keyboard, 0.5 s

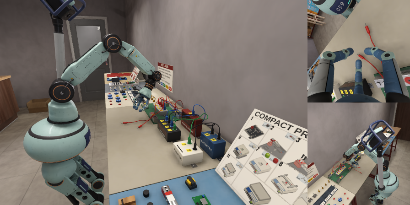R -116 386 1001, -48 79 -39, 62 62 49, 32, tips 0 -24 146, 21 12 146, -21 12 147. Base. Camera 499, 0 33 94, 100 1 0

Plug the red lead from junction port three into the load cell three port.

> a27 f34 w3 e26 j3
